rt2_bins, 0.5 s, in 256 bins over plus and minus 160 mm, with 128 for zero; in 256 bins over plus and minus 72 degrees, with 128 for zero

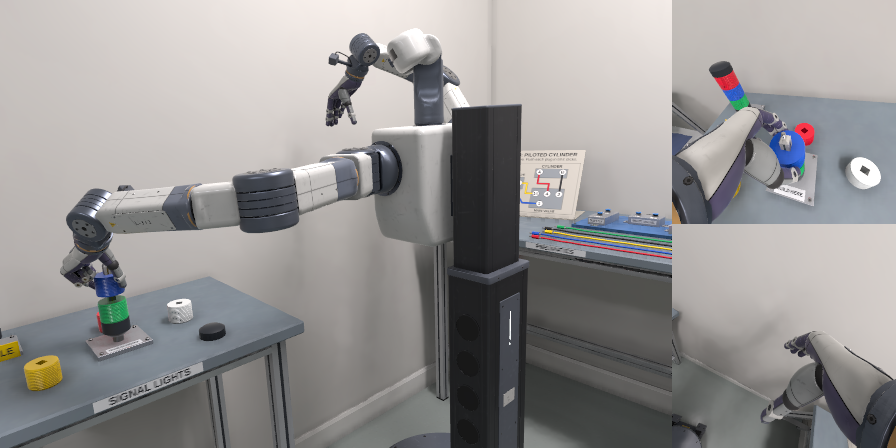R 430 -40 1260, 0 0 -100, 100 0 0, 96, tips 15 -12 123, 21 106 124, 4 106 125, -13 107 122, -28 104 102. L 332 705 964, 26 -39 -88, -84 -54 -1, 49, tips 16 -12 124, 24 -77 125, 6 -77 125, -10 -42 56, -22 -42 51. Base. Camera -720 919 1261, 77 -61 -21, -63 -77 -6

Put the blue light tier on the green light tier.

0 128 128 128 128 128 128 0 128 128 128 128 128 128 128 128 128 128 128 128 128 128 128 128 128 118 128 128 128 126 127 147 131 129 119 130 128 118 130 128 128 128 128 128 128 128 128 128
